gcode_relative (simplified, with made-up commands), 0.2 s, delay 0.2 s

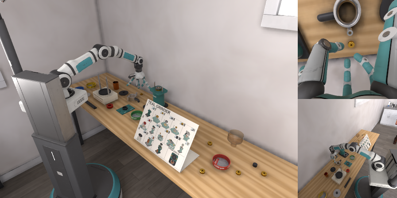R 732 -232 110, -1 0 -100, 100 6 -1, 35, tips 0 -26 146, 110 -36 132, 15 20 146, -15 21 146, -112 -37 130. Base. Camera -812 -1011 983, 79 35 -51, 39 -92 -4

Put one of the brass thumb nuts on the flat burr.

G91 G1 X6.4 Y0.7 Z-18.0 A0.3 B0.2 C1.4 S36.8
